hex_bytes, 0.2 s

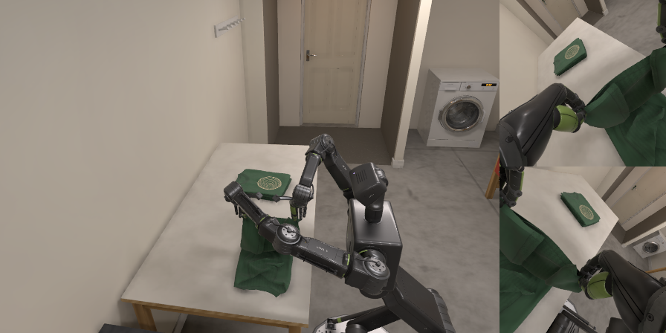R 144 954 1199, 0 100 -5, -1 5 100, 0, tips 15 49 120, 19 60 126, 4 57 124, -13 53 122, -28 55 110. L -77 955 1234, -1 100 -7, -21 -7 -97, 0, tips 15 -51 119, 18 -60 126, 4 -55 123, -12 -53 122, -27 -56 109. Base. Camera 1201, -3 49 87, 100 6 0

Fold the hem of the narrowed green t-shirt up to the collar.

81F7EC83B800800800FFF8008008008008008008008008008008008008008008007E4813836800800800FFF800800800800800800800800800800800800800800800800800800
